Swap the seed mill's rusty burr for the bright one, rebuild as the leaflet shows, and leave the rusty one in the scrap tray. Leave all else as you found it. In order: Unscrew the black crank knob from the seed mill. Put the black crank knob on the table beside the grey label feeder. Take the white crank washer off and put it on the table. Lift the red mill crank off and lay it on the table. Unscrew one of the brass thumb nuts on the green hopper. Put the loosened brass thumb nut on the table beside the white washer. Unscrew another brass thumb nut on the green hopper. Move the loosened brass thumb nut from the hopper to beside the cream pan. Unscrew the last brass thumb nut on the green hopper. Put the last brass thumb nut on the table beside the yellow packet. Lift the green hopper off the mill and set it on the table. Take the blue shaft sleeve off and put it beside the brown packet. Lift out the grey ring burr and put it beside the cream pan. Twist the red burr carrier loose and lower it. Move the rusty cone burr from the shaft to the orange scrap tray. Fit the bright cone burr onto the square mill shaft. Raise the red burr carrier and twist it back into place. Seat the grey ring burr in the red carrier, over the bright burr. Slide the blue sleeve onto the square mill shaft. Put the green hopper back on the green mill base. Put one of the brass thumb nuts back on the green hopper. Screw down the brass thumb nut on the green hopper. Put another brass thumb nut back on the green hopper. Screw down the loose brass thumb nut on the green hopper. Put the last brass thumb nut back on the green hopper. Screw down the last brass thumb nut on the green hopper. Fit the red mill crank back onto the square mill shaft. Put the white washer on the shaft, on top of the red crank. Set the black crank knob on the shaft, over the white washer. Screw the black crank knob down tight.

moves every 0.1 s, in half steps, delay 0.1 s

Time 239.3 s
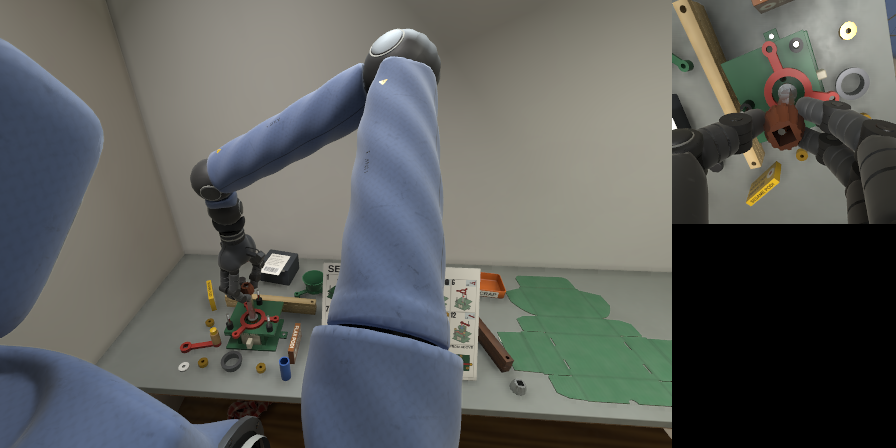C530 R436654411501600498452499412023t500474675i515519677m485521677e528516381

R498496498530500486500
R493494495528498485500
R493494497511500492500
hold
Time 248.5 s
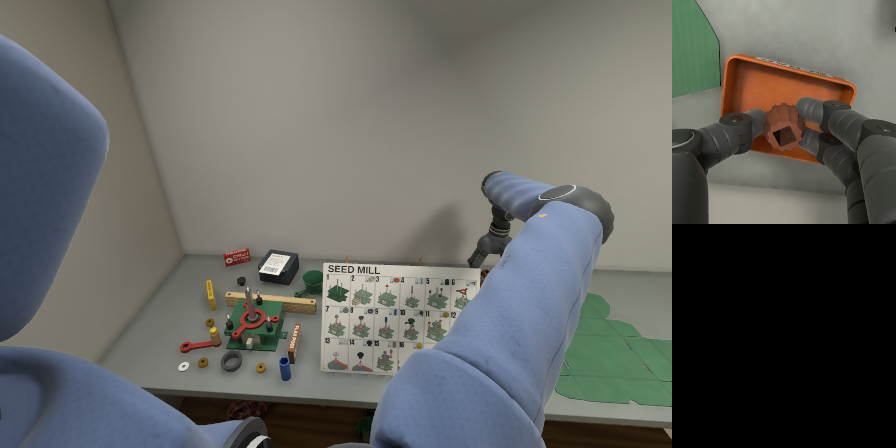C530 R631686464500600499400500501023t500474675i515519677m485521677e596570363

R500526498
R497520496
R495512497
R497508496
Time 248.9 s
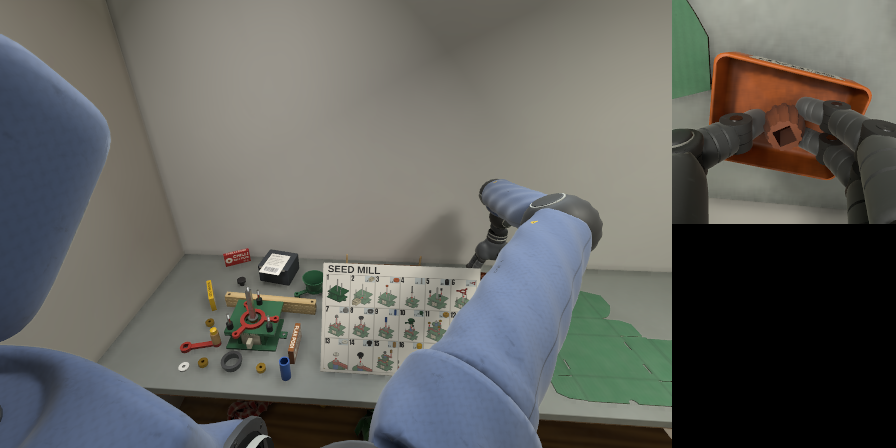C530 R631693464500600499400501501023t500474675i515519677m485521677e595573364

R497506496
R497504496
hold
hold
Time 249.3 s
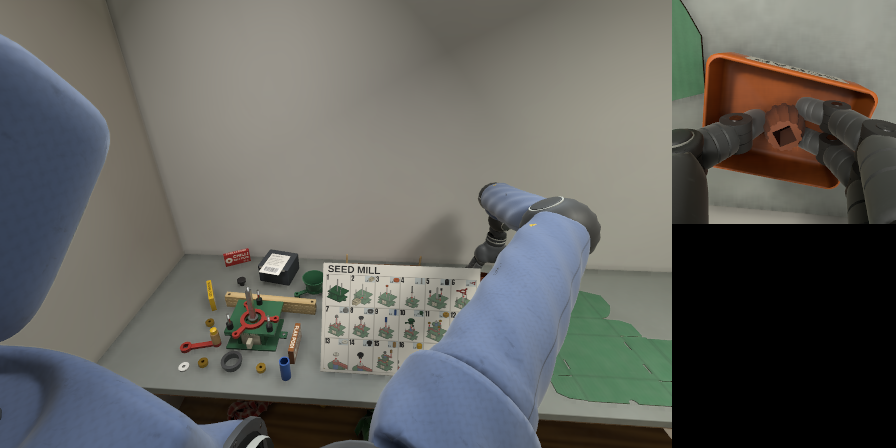C530 R631694464500600499400501501023t500474675i515519677m485521677e595574364

R498498498t500518493i500486495m500482493
Rt500501500i500499500m500499500
R497498496t500499500i500501500m500501500
Rt500498500i500503500m500503500
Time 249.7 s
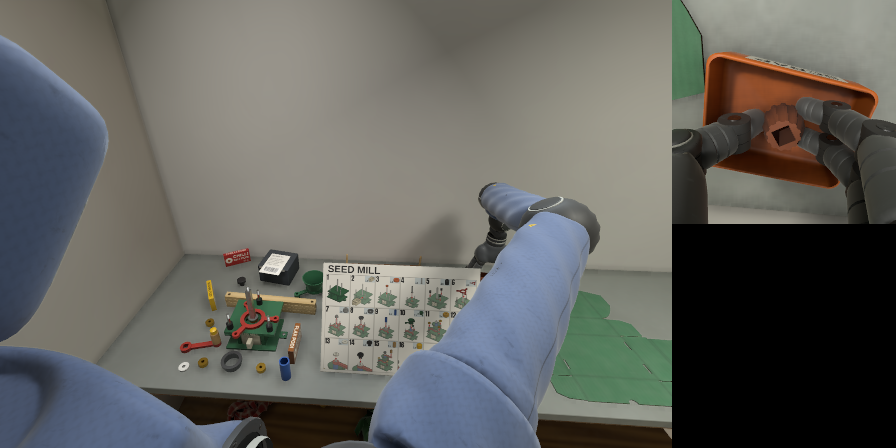C530 R631694464500600499400500501027t500471676i515520677m485521677e595574364

hold
hold
R495494497
R497490496
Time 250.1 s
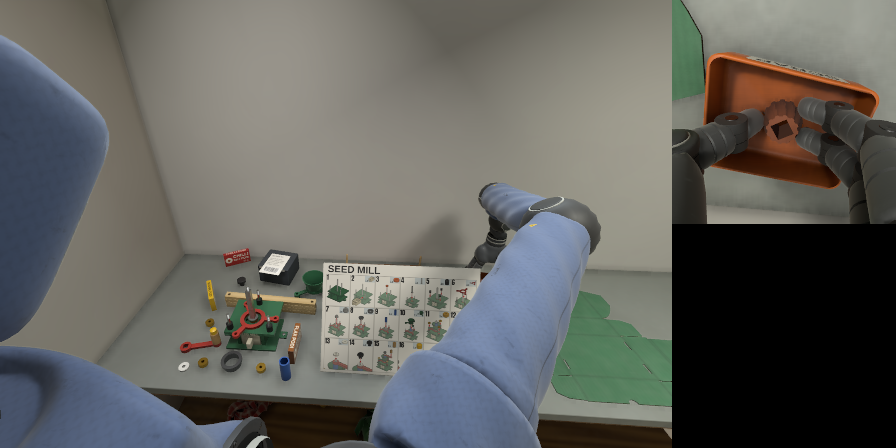C530 R631694464500600499400500501029t500470676i515522677m485523677e595574364

R497478496
R497464496t500501500i500504500m500504500
R496452489500498500500t500502501i500505501m500504501
R494444479500496500500t500501501
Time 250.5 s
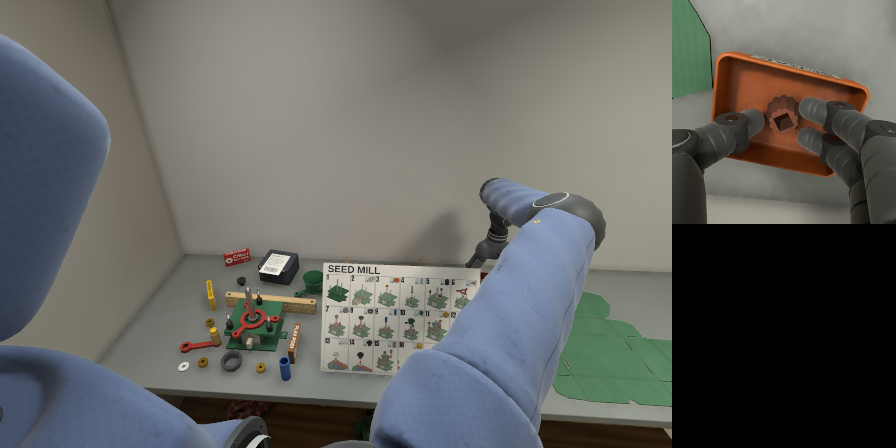C530 R631688464501600499400501501031t500471676i515525677m485526677e597570362

R492444457500492500500
R489458431498486500500e546458442
R487472411498482500500i500501500
R485484399498480500500
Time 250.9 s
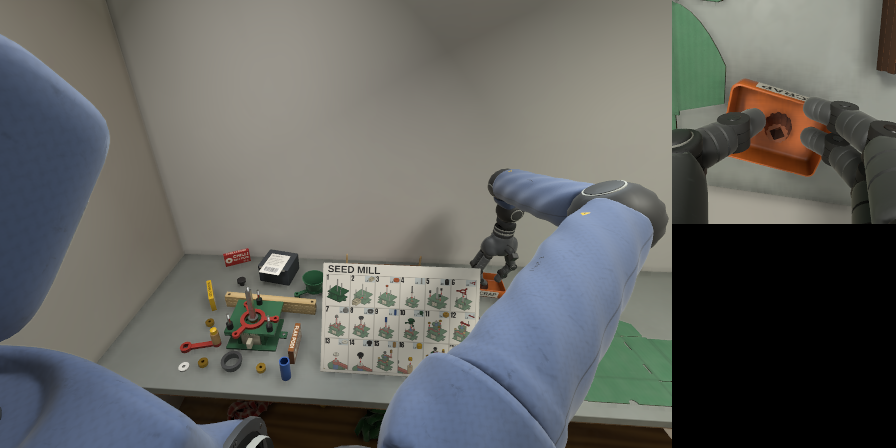C530 R629679450501600499400501491033t500471677i515527678m485527678e609559346

R484492395498478502500
R484494395498478502500
R484494395498478502500e548492412
R484494395498478502500e544494410
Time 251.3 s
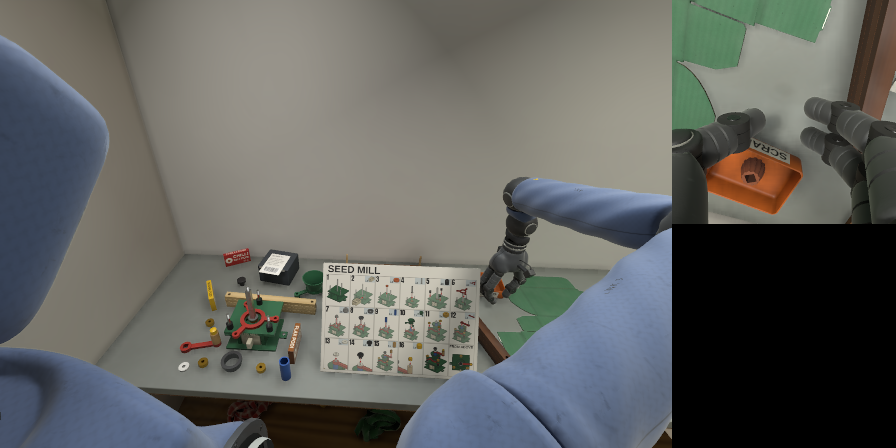C530 R626678427501600500403501474033t500471677i515527678m485527678e623555324

R484494393498478500500e541502413
R484496393498480500500e537508414
R484498393498480502500e534512410
R486498393498478502500e532518409
